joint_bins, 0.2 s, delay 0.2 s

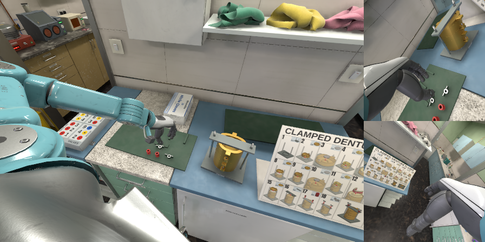R joints 69 108 -16 111 111 -98 15, 251 -468 548, 0 0 -100, 100 1 0, 96, tips 15 -12 123, 21 106 124, 4 106 125. L joints 71 89 -102 128 33 -40 60, 359 367 142, 0 0 -100, -100 9 0, 33, tips 15 -23 125, 24 -70 125, 6 -71 126. Torso joints 489. Base. Head 40 44. Camera 85 53 640, 55 46 -70, 64 -77 0

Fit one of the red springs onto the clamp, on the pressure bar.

129 128 128 128 128 128 128 255 128 128 128 128 128 128 128 128 128 116 121 119 110 94 149 152 88 128 128 128 128 128 128 128 128 128 128 128 128 128 128 128
